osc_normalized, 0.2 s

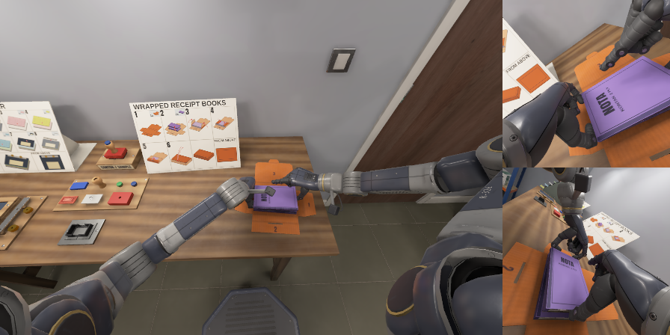R 482 -166 63, 22 39 -89, 41 79 45, 72, tips 15 -13 122, 15 103 124, 6 43 74, -10 40 66, -21 38 60. L 485 -39 19, -3 -17 -98, -99 15 0, 28, tips 16 -17 107, 16 -76 107, 6 -44 74, -10 -40 67, -22 -39 60. Base. Head -4 50. Camera 111 -7 653, 64 -4 -77, -7 -100 0

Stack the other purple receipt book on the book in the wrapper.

[0.000, -0.023, -0.014, -0.009, 0.012, 0.006, -0.18, 0.000, 0.000, 0.000, 0.000, 0.000, 0.000, 0.000, 0.000, 0.000, 0.000, 0.000, 0.000, 0.000, 0.000, 0.000, -0.010, -0.022, -0.014, 0.009, -0.012, 0.012, 0.40, 0.000, 0.000, 0.000, 0.000, 0.000, 0.000, 0.000, 0.000, 0.000, 0.000, 0.000, 0.000, 0.000, 0.000, 0.000, 0.000, 0.000, 0.000, 0.000, 0.000]
